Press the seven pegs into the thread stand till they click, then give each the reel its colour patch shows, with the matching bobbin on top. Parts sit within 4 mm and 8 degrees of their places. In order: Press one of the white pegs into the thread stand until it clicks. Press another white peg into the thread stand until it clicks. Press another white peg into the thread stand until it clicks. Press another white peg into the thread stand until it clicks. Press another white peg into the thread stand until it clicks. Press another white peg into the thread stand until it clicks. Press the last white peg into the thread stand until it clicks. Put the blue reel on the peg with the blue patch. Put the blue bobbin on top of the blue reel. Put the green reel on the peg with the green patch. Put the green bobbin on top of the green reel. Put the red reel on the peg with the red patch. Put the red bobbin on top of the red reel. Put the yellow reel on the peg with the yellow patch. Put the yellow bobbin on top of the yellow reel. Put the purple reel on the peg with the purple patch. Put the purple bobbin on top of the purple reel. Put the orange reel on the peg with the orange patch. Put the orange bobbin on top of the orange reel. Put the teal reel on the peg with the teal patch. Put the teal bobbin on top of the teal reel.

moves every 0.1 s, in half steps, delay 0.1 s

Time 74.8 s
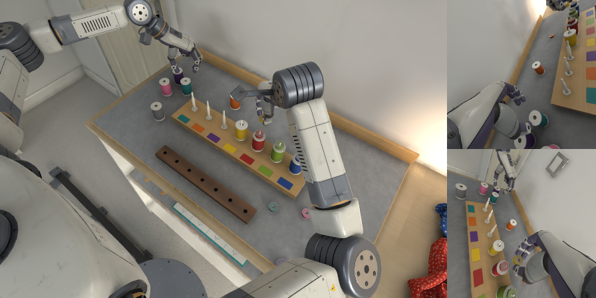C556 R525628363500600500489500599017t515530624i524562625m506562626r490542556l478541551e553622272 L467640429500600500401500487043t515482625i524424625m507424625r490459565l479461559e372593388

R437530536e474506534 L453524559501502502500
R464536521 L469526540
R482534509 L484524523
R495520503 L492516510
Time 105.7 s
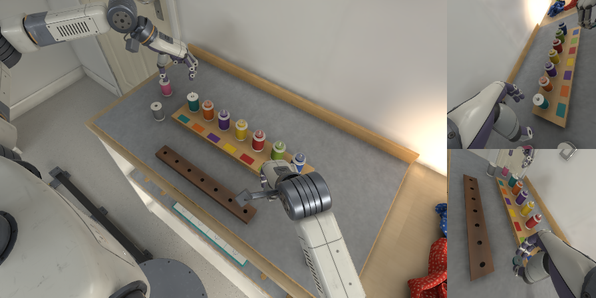C556 R528650322500600500489500599017t515530624i523564625m506561625r490541563l479539557e557634227 L464630407500600498402500482063t515492625i523415626m507414625r490460566l479461559e361588384

R437470594r500500497l501501498 L433460544
R436474592r500500497l500500498 L433460544502504499500
R436474592l500500498 L433462544502504499500
R436476592m500496498r500501497l500501498 L435462543
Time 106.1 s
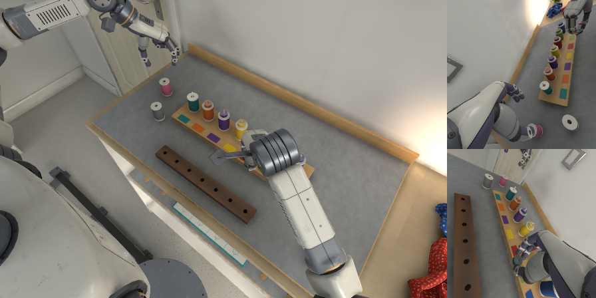C556 R516644340500600500489500599017t515530624i524564625m506561625r490540560l479540554e554636253 L451622416500600499401500485063t515492625i523415626m507414625r490460566l478461560e354587381

R437476591 L437466539501504502500
R437476594 L446474535
R439474593i499496499r499501499l500501499 L455484529
R436476592502498499500 L466496522500502500500
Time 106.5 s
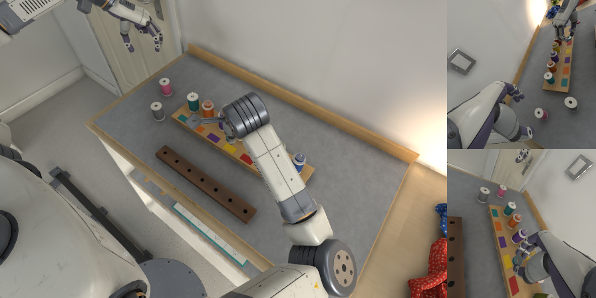C556 R504639358500600500489500599017t515530624i524563625m506561625r491541557l479541552e547633275 L439615423500600500401500488063t515492625i523415626m507414625r490460566l478461560e350587378

R437476591t501509498i499495499m500496498r499501499 L477506515
R436476592t501511497m500495498r500501499 L488510508
R437474591i499494498
R436476592e435454573
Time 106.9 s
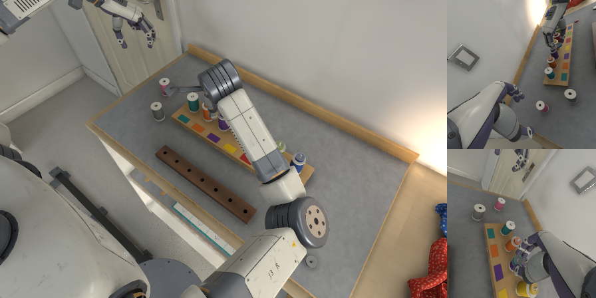C556 R492635376501600500488500599017t515530624i524563625m506561625r490542557l478541551e536627293 L434616427500600500401500489063t515492625i523415626m507414625r490460566l478461560e349588378

R437480591e446436564
R445492581e461428550
R455502567e471434536
R472516545e486452519
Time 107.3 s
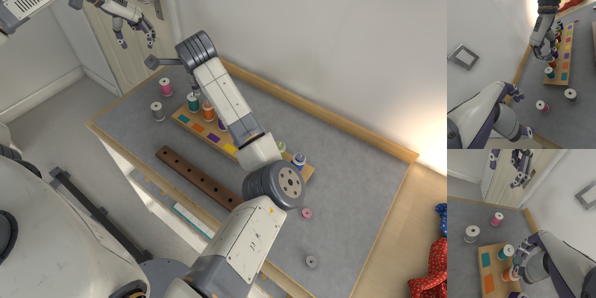C556 R480631393501600500488500599016t515530624i524563625m507561625r490543556l478541551e525615306 L434616427500600500401500489063t515492625i523415626m507414625r490460566l478461560e349588378

R485522524e497472507
R497518509e506486498
Rt500509498i500496499
Rt500507498m499497499
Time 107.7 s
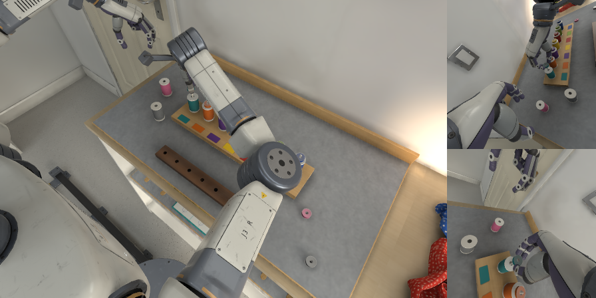C556 R475634399501600500488500599016t515530624i524563625m507561625r490543556l478541551e523608309 L434616427500600500401500489063t515492625i523415626m507414625r490460566l478461560e349588378

hold
hold
R500506500501500504500
R503514501500500507500e508504495
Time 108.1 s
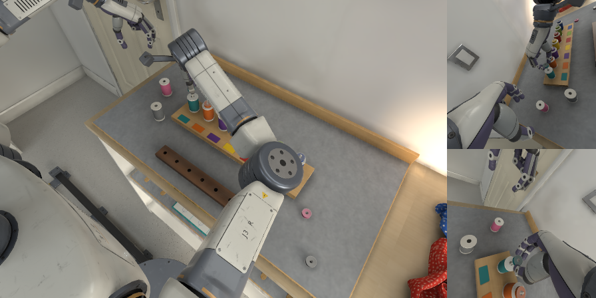C556 R476635400501600501488499599017t514530624i524563625m506561625r490543556l478541551e523608308 L434616427500600500401500489063t515492625i523415626m507414625r490460566l478461560e349588378

R503522501e512500492
R503526501e509492496
R500524500e504496499
R500520500e507498496
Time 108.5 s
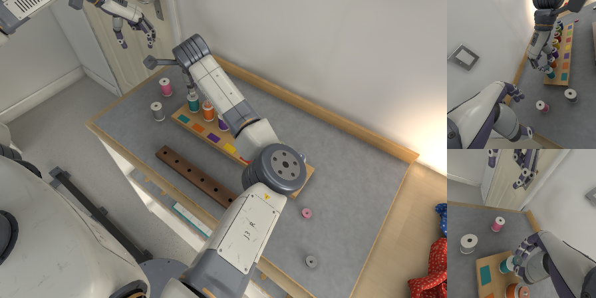C556 R476638400497600501488499599017t514530624i524563625m506561625r490543556l478541551e525608307 L434616427500600500401500489063t515492625i523415626m507414625r490460566l478461560e349588378

R500516500e504492499
R500512500e504490499
Re501492502
Rt502508499
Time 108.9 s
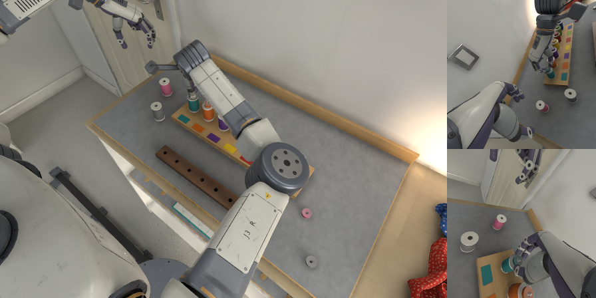C556 R476641400498600501488499599017t514530624i524563625m506561625r490543556l478541551e526607307 L434616427500600500401500489063t515492625i523415626m507414625r490460566l478461560e349588378

hold
hold
hold
R500500500t501504499i499498500m500498500
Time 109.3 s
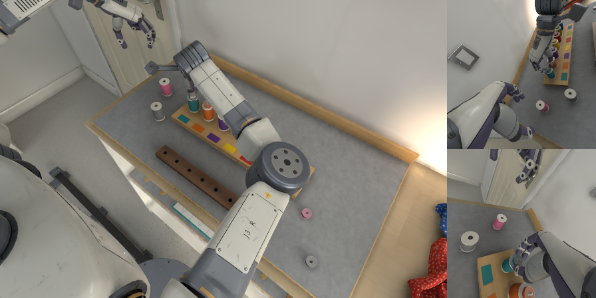C556 R476642400498600501488499599017t515530625i524563625m506561625r490543556l478541551e526606307 L434616427500600500401500489063t515492625i523415626m507414625r490460566l478461560e349588378

R500498500t499500500i500499500m500499500e503486501
Rt500498500i500502500m500502500e506480498
R500496500t500496500i500504500m500504500e506476498
R502488499t500490500i500511500m500513500r500499502l500499502e504468502
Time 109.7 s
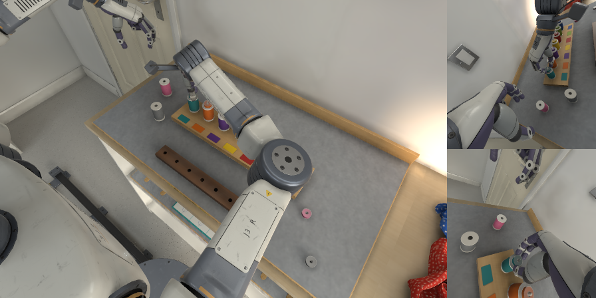C556 R476641400498600501489499599020t514528625i524564625m506562625r490543556l478541551e526604307 L434616427500600500401500489063t515492625i523415626m507414625r490460566l478461560e349588378

R505472497t501479499i500522500m500523500r500499504l500499504e507456500
R516456485t501482500i500517500r500499503l500499503e521458489
R527444468t501489500r500499506l501499505e535464480
R544436450499500498500e550466463
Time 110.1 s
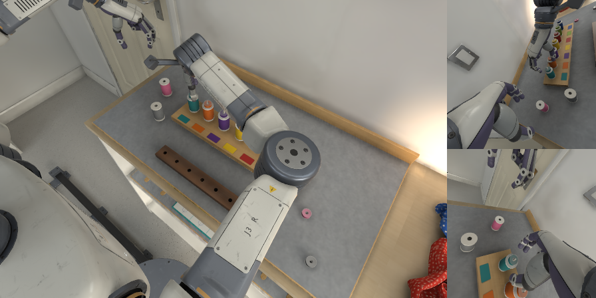C556 R477635398498600501489499599060t515510625i524584625m506584625r490541560l478540555e528597306 L434616427500600500401500489063t515492625i523415626m507414625r490460566l478461560e349588378

R556432440r500499505l501499504e558464453 Le500496500
R562432434r500500502l500500502
R560434435499500498500r500500502
R555444438r500500501e548486449
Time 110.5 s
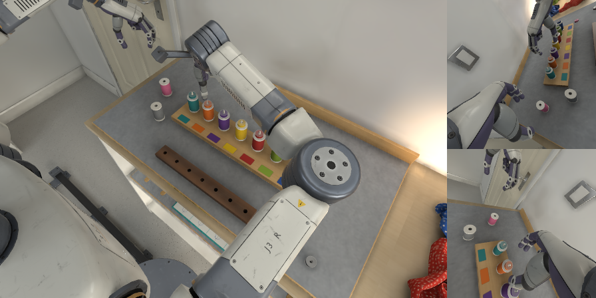C556 R488622386499600501489499599062t515508625i524585625m506586625r490540565l479539559e539591298 L434615427500600500401500489063t515492625i523415626m507414625r490460566l478461560e348588378

R549456447e540492455
R538478459e529502467
R527496473499500498500 L500500500
R515502486
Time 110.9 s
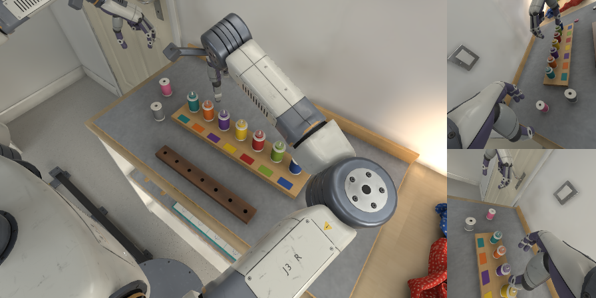C556 R497615377499600500489500599062t515508625i524585625m506586625r490540566l479539559e547589289 L434616427500600500401500489063t515492625i523415626m507414625r490460566l478461560e348588378

hold
R500500500
hold
hold
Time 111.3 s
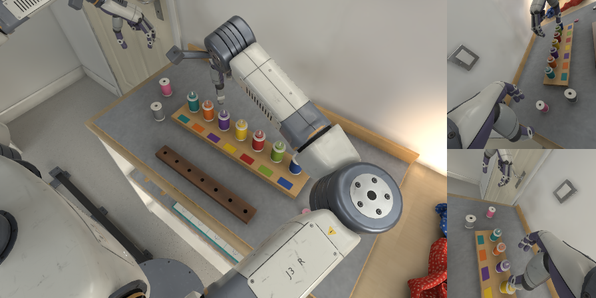C556 R498616375500600500489500599062t515508625i524585625m506586625r490540566l479539559e549590287 L434616427500600500401500489063t515492625i523415626m507414625r490460566l478461560e348588377

hold
hold
hold
hold
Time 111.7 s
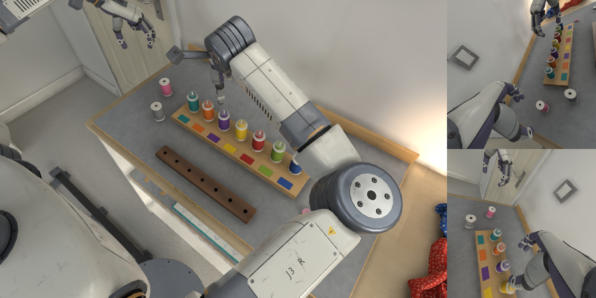C556 R498616375500600500489500599062t515508625i524585625m506586625r490540566l479539559e549589287 L434616427500600500401500489063t515492625i523415626m507414625r490460566l478461560e348588377

hold
hold
hold
hold
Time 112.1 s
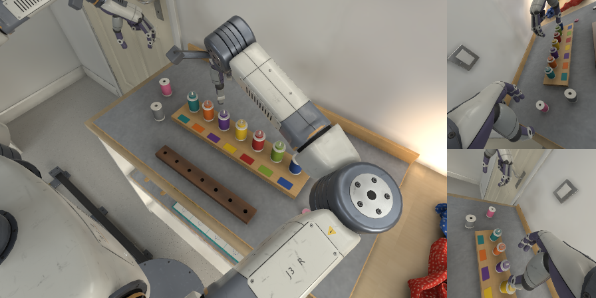C556 R498616375500600500489500599062t515508625i524585625m506586625r490540566l479539559e549589287 L434616427500600500401500489063t515492625i523415626m507414625r490460566l478461560e348588377

done
